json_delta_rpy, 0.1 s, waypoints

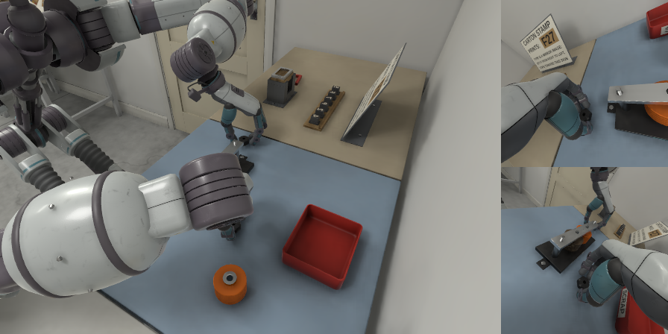R 805 -92 877, 0 1 -100, -27 96 1, 32, tips 20 31 153, 34 84 155, 9 84 154. L 674 180 873, 0 0 -100, -82 -58 0, 32, tips 21 -31 153, 35 -84 155, 9 -84 154. Base. Camera 1019 -399 1373, -36 65 -67, 87 49 0

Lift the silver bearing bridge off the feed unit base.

{"right": {"grip": 0.34, "thumb": {"thumb_x": 0.8, "thumb_y": -5.0, "thumb_z": -0.1}, "index": {"index_x": -1.0, "index_y": 4.9, "index_z": 0.0}, "middle": {"middle_x": 0.0, "middle_y": 5.0, "middle_z": 0.0}}, "left": {"position": {"x": 0.0, "y": 0.0, "z": 0.7}, "rotation": {"roll": 0.0, "pitch": -0.3, "yaw": -0.5}, "grip": 0.35, "thumb": {"thumb_x": 0.1, "thumb_y": 4.1, "thumb_z": 0.0}, "index": {"index_x": -0.2, "index_y": -5.0, "index_z": -0.1}, "middle": {"middle_x": 0.0, "middle_y": -5.8, "middle_z": 0.0}}, "base": {"forward": -0.6, "left": -0.2, "turn_left": 0.0}}
